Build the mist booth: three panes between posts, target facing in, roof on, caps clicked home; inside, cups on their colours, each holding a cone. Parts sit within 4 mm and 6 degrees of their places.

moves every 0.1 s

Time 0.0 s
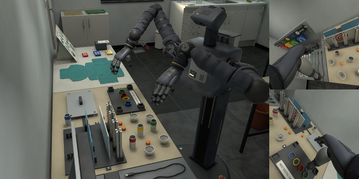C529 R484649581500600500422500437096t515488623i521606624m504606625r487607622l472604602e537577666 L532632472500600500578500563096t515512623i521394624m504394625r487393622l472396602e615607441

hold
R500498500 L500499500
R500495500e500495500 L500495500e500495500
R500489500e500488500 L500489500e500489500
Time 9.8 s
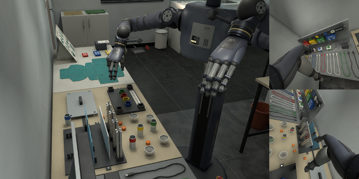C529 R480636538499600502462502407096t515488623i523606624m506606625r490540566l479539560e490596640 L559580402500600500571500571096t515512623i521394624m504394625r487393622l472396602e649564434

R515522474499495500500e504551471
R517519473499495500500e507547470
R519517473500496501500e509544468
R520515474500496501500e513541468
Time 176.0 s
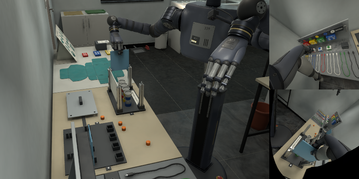C529 R477639627502600493530493405000t515542624i523554625m506554625r490543556l478541551e539611666 L560580402500600500571500571096t515512623i521394624m504394625r487393622l472396602e649564434

R501524499
R500525500e505504499
R500525500
R500525500
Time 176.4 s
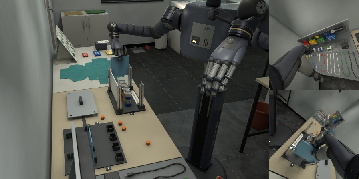C529 R477650627502600493530493405000t515542624i523554625m506554625r490543556l478541551e541613665 L559580403500600500571500571096t515512623i521394624m504394625r487393622l472396602e649564434

R500525500500500501500
R501525500
R501525500
R500525500
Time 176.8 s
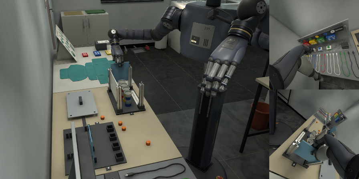C529 R477661626502600493531493405000t515542624i523554625m506554625r490543556l478541551e542617663 L559580403500600500571500571096t515512623i521394624m504394625r487393622l472396602e649564434

R500524500
R500519500
R500513500
R501507500
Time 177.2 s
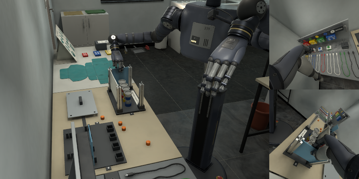C529 R477670626502600493531493405000t515542624i523554625m506554626r490543556l478541551e542619662 L559580403500600500571500571096t515512623i521394624m504394625r487393622l472396602e649564434

hold
R500501500
hold
hold
R500500500
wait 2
L500500500
Rt506542473i495477487m498476484
Rt502520492i498490496m499489495
Rt500499500i500501500m500501500
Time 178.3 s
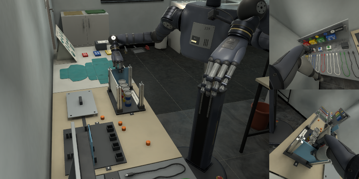C529 R477671626501600493531493405000t515542624i523554625m506554626r490543556l478541551e542619662 L560580403500600500571500571096t515512623i521394624m504394625r487393622l472396602e649564434

Rt500498500i500502500m500502500
Rt500498500i500503500m500503500
Rt500497499i500503499m500503499
Rt500492500i500507500m500507500r500499502l500500502
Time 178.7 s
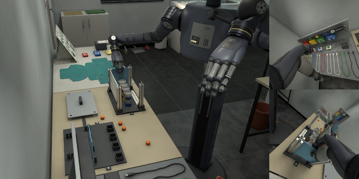C529 R477671626501600493531493405004t515538624i524558625m506557626r490543556l478541551e542619662 L559580403500600500571500571096t515512623i521394624m504394625r487393622l472396602e649564434

Rt500493500i500505500m500505500r500498506l500499503
Ri500502500m500503500r500499505l501498506
Rt500499500i500499500r500499503
Rr500500502l500500503
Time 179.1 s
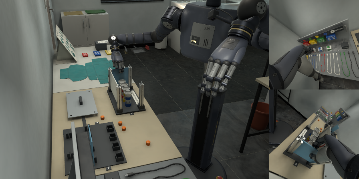C529 R477671626501600493531493405015t515532624i524562625m506562625r490541562l479540556e542619662 L560580402500600500571500571096t515512623i521394624m504394625r487393622l472396602e649564434

Rr500500502l500500502
Rr500500502l500500502
Rr500500502
Rr500500502
Rl500500501
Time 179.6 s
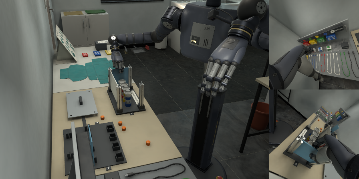C529 R477671626501600493531493405015t515532624i523561625m506562625r490541565l479540559e542619662 L560580403500600500571500571096t515512623i521394624m504394625r487393622l472396602e649564434

Rr500499501
Rt500498500i500503500m500502500r500499501
R500494500
R500486500
R500477498
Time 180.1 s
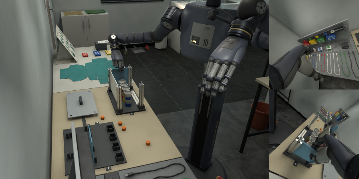C529 R477668626501600493531493405019t515530624i524564625m506564625r490540566l478540560e542619662 L559580403500600500571500571096t515512623i521394624m504394625r487393622l472396602e649564434

R500471495500501500500
R497475483501505500500
R495483468501509500500
R493490456500512500500
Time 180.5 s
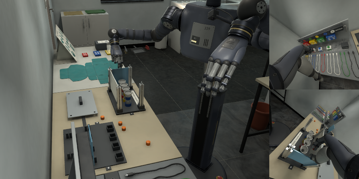C529 R476657619501600495524495403019t515530624i524564625m506564625r490540566l478540560e541618663 L560580403500600500571500571096t515512623i521394624m504394625r487393622l472396602e649564434

R492494449500514500500
R491496447500515500500
R491497447500515500500
R491498447500515500500
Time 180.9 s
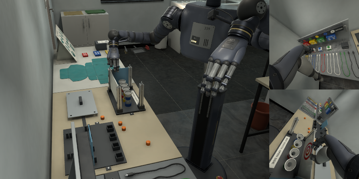C529 R472655596500600495502495400019t515530624i524564625m506564625r490540566l478540560e536622659 L560580402500600500571500571096t515512623i521394624m504394625r487393622l472396602e649564434

R491499446500515501500
R491500446500515501500
R491500446500515500500
R491500446500515500500
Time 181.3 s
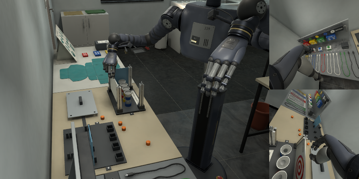C529 R469655573499600497480496402019t515530624i524564625m506564625r490540566l478540560e526625652 L560580403500600500571500571096t515512623i521394624m504394625r487393622l472396602e649564434

R491501447500515501500
R491501447500516501500
R491502446500516500500
R491502446500515500500
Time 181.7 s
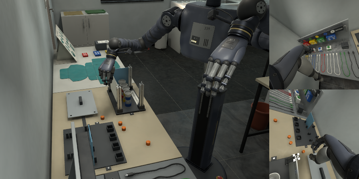C529 R465656549499600497457497410019t515530624i524564625m506564625r490540566l478540560e513629639 L559580403500600500571500571096t515512623i521394624m504394625r487393622l472396602e649564434

R491503446500515500500e483523446
R490503446500515500500e488522441
R491503446500515500500e491518439
R491503447501515500500
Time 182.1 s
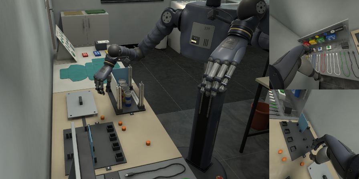C529 R461657526499600498438498421019t515530624i524564625m506564625r490540566l478540560e507638614 L559580402500600500571500571096t515512623i521394624m504394625r487393622l472396602e649564434

R492503447501515500500
R492503447500515500500
R492504447500515500500
R491505447500515501500
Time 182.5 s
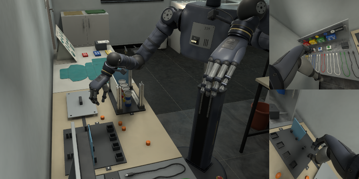C529 R458658502500600499422499438019t515530624i524564625m506564625r490540566l478540560e506640587 L559580402500600500571500571096t515512623i521394624m504394625r487393622l472396602e649564434

R491506447500514500500
R492507448500514500500e500483445
R492508448500515500500e496475449
R491509449500515500500e499470448
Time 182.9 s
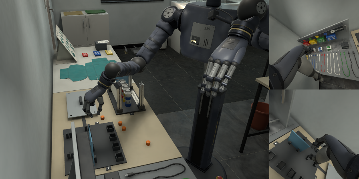C529 R454661479500600500410500456019t515530624i524564625m506564625r490540566l478540560e506632562 L560580402500600500571500571096t515512623i521394624m504394625r487393622l472396602e649564434

R491511452500514500500
R494513464500510500500
R497514478500507500500
R498512490
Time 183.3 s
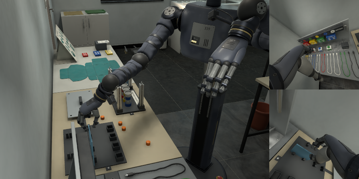C529 R452666462500600501404500472019t515530624i524564625m506564625r490540566l478540560e509619543 L560580402500600500571500571096t515512623i521394624m504394625r487393622l472396602e649564434

hold
hold
R500501501
hold
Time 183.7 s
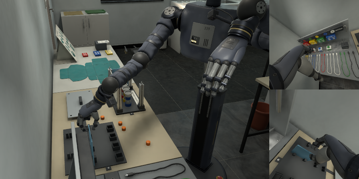C529 R451667462500600500404500472019t515530624i524564625m506564625r490540566l478540560e509618542 L559580403500600500571500571096t515512623i521394624m504394625r487393622l472396602e649564434

hold
R500506500
R500512501
R500517501
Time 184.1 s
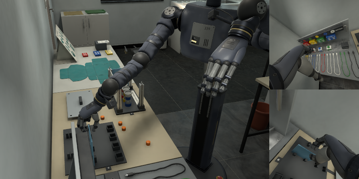C529 R452670462500600500404500472019t515530624i524564625m506564625r490540566l478540560e510619542 L560580402500600500571500571096t515512623i521394624m504394625r487393622l472396602e649564434

R500519500e498498500
R501517500e497498500
R500513501e500499499
R500508501
